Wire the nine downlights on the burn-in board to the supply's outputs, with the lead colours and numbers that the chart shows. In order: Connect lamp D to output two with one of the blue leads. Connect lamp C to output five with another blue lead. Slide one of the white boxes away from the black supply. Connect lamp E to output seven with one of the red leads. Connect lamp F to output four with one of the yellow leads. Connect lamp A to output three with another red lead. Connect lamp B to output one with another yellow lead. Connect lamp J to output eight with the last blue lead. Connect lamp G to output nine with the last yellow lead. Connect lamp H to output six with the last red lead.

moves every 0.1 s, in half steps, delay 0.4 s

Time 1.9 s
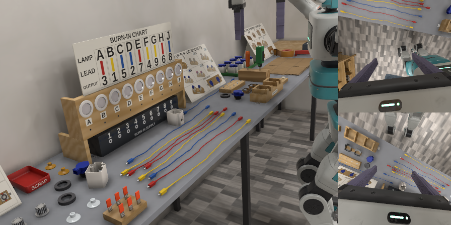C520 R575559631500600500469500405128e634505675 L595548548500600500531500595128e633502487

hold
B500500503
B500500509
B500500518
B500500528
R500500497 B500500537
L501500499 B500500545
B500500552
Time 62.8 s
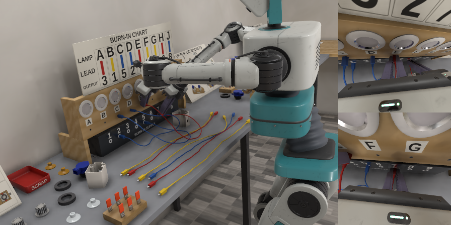C520 R473641625445580523559518579011e571554640 L457618603470577557556466576011e484558490

hold
hold
hold
R503494500500502500500 L503492494499498499500
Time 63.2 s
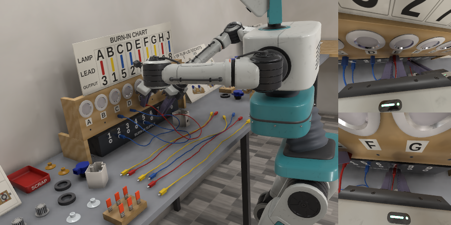C520 R474641625445581523559517579026e571554640 L457618603470577557556466576011e484558490

R511484497500504500500 L506480484499496499500
R524466489500504500500 L510466466497490500500
R535450486501506499500 L508460444496480499500e496456466
R543438483500510497500 L501470431493472499500e497458465
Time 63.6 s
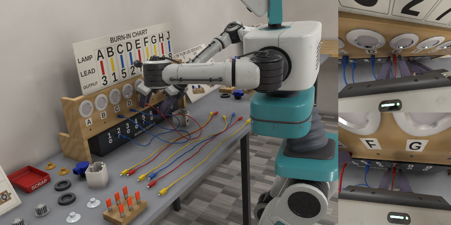C520 R474640625446581524559517579026e571553640 L458618602470577556555466576026e484557489

R549432482500512497500 L491488424491466498500
R553432484500514497500 L481504423491464498500
R562438489501520496500e521458501 L478512423490464499500
R564454499501526496494e514464497 L477516425489464498494
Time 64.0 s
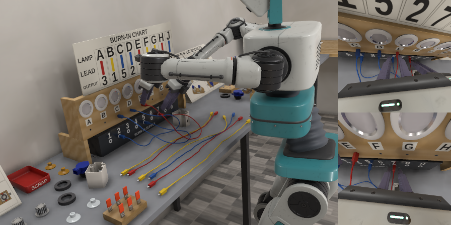C520 R482630622447581526563516576026e576547642 L459610591463579549544468584026e483550483

R558478510501530496500e508478497 L478516426489464498500
R553498519501532493500 L478516426490464499500
R551512525501532493500 L478518426490464499500
R548516525503532494500 L478520426490464499500
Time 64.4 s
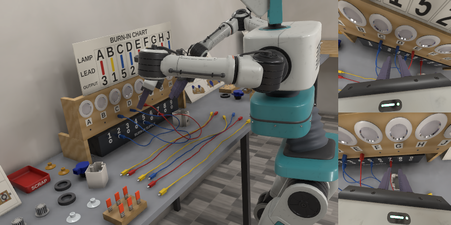C520 R493618620452581533572515568026e580541643 L455612576454582535522473594026e483547478

R548520525503532494500 L480522427490464499500
R548522525503532494500 L481526426490464499500
R548522525501532496500 L481530426491464498500
R549524523501532496500 L483532427491464498500
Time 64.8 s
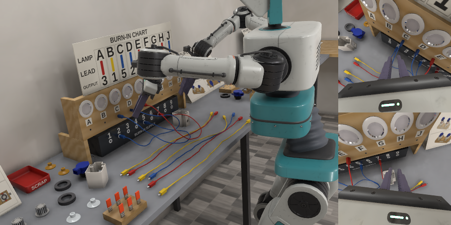C520 R506618625466583545588511546020e581538643 L450616557447584512492480598020e483547475

R551526525501532493500 L484534428490464499500
R552530526501530493500e499510501 L484536428490464499500
R552532526501530496500e499512501 L484536428490464499500
R551536525501532496500 L486536430490464499500
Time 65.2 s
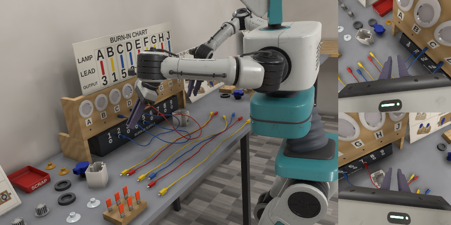C520 R516623630480583552597508524020e581540643 L446622541448585492465487593020e482549472

R551540525503532494500 L486538433491464498500
R546544521503530494500 L486544435491466498500
R539546517501528496500 L489548441490468499500
R532544513500524497500 L494544454493472499500
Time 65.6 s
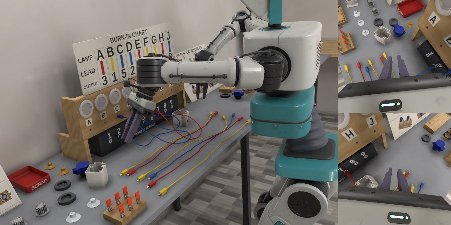C520 R528630636497583556600504500020e581544644 L443630525454584472440494580020e482553472

R522538509500516497500 L496534469494478500500
R510524504501510499500 L496522480497488500500
R503510500 L498510493
L499502499500500500500
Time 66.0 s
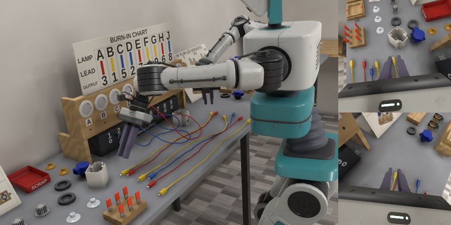C520 R537640640512582556598501479020e580550645 L441640512464583457423499563020e481559472

hold
hold
R502510518500502500500 L494510497
R504522531500504500500 L487522493500502500500
